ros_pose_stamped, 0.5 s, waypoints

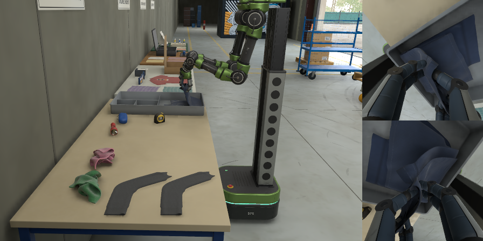R 502 -84 994, -13 3 -99, -85 -51 9, 0, tips 0 -17 143, 12 -1 144, -12 -1 146. L 502 42 994, -12 -3 -99, 82 -57 -9, 0, tips 0 14 143, 12 -1 144, -12 0 146. Base. Camera 528 2371 1556, 1 -95 -32, -100 -1 2
right_pose: {position: {x: 0.5016, y: -0.0837, z: 0.9939}, orientation: {x: 0.867, y: -0.494, z: -0.064, w: 0.017}}
right_gripper: {position: 0.0000}
right_thumb: {thumb_x: 0.0000, thumb_y: -0.0170, thumb_z: 0.1433}
right_index: {index_x: 0.0115, index_y: -0.0008, index_z: 0.1442}
right_middle: {middle_x: -0.0115, middle_y: -0.0006, middle_z: 0.1462}
left_pose: {position: {x: 0.5016, y: 0.0417, z: 0.9941}, orientation: {x: -0.884, y: -0.463, z: 0.061, w: 0.017}}
left_gripper: {position: 0.0000}
left_thumb: {thumb_x: 0.0000, thumb_y: 0.0144, thumb_z: 0.1434}
left_index: {index_x: 0.0115, index_y: -0.0006, index_z: 0.1442}
left_middle: {middle_x: -0.0115, middle_y: 0.0002, middle_z: 0.1465}
base: {forward: 0.0000, left: 0.0000, turn_left: 0.000}

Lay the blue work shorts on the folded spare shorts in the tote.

right_pose: {position: {x: 0.6076, y: -0.0832, z: 0.8900}, orientation: {x: 0.847, y: -0.524, z: -0.078, w: 0.056}}
right_thumb: {thumb_x: 0.0000, thumb_y: 0.0075, thumb_z: 0.1307}
right_index: {index_x: 0.0115, index_y: -0.0176, index_z: 0.1344}
right_middle: {middle_x: -0.0115, middle_y: -0.0214, middle_z: 0.1324}
left_pose: {position: {x: 0.6078, y: 0.0434, z: 0.8896}, orientation: {x: -0.842, y: -0.530, z: 0.084, w: 0.055}}
left_thumb: {thumb_x: 0.0000, thumb_y: -0.0103, thumb_z: 0.1303}
left_index: {index_x: 0.0115, index_y: 0.0158, index_z: 0.1347}
left_middle: {middle_x: -0.0115, middle_y: 0.0223, middle_z: 0.1333}
